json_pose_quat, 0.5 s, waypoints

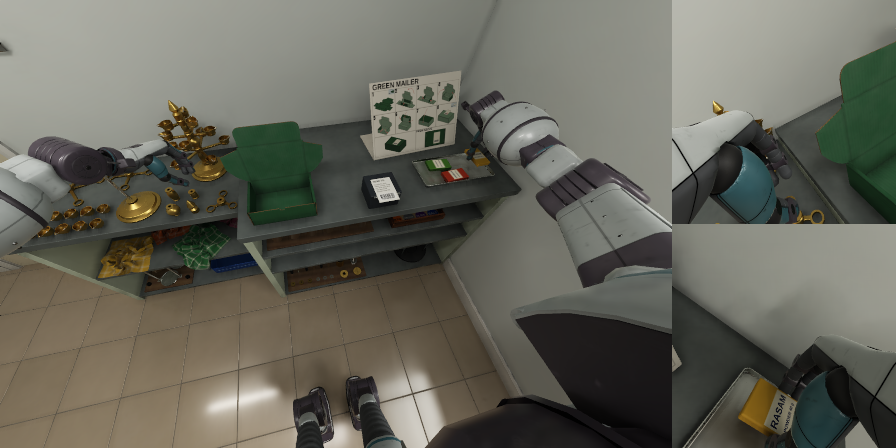R 751 -791 69, -1 0 -100, 2 -100 0, 54, tips 21 20 153, 30 94 155, 6 95 155. L 759 314 199, 11 -29 -95, -96 22 -18, 26, tips 22 -35 153, 30 -81 155, 6 -81 155. Base. Camera 146 -17 693, 54 -13 -83, -24 -97 0
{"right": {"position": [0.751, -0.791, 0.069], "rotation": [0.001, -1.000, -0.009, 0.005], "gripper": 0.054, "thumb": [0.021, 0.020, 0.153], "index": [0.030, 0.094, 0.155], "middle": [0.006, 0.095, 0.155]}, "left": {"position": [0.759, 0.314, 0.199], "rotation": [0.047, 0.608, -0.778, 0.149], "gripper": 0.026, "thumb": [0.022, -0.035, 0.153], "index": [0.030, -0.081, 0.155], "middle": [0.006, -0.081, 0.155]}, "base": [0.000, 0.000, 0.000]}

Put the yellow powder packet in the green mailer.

{"right": {"position": [0.751, -0.753, 0.139], "rotation": [-0.001, -1.000, -0.023, 0.004], "gripper": 0.039, "thumb": [0.022, 0.029, 0.152], "index": [0.030, 0.089, 0.154], "middle": [0.006, 0.092, 0.154]}, "left": {"position": [0.759, 0.314, 0.198], "thumb": [0.022, -0.034, 0.153], "middle": [0.006, -0.082, 0.155]}}
